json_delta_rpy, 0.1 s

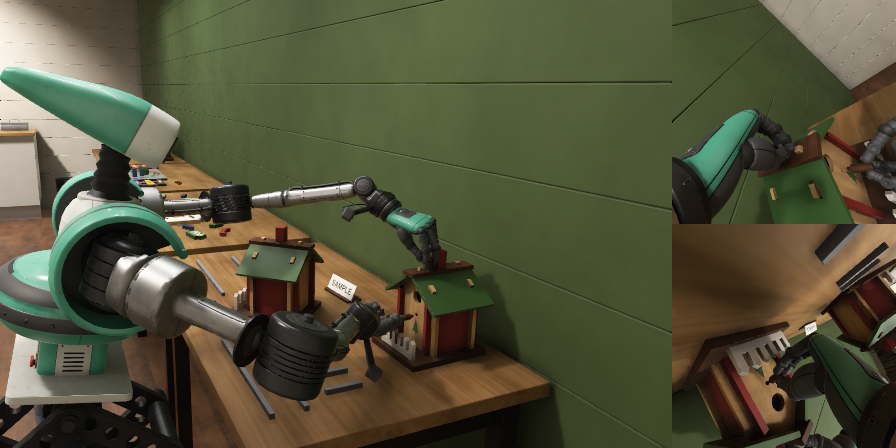R 634 -69 86, 98 21 -2, -19 85 -50, 0, tips 14 41 123, 24 51 124, 6 61 128, -10 43 56, -22 42 51. L 709 -60 207, 34 -24 -91, -28 90 -34, 0, tips 15 -47 123, 24 -50 124, 8 -53 125, -10 -43 56, -22 -42 51. Base. Camera -1 -1081 576, 42 88 -23, 91 -42 2

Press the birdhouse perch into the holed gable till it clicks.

{"right": {"position": {"x": 1.0, "y": 0.4, "z": -0.2}, "rotation": {"roll": 0.0, "pitch": -0.1, "yaw": -0.5}}}
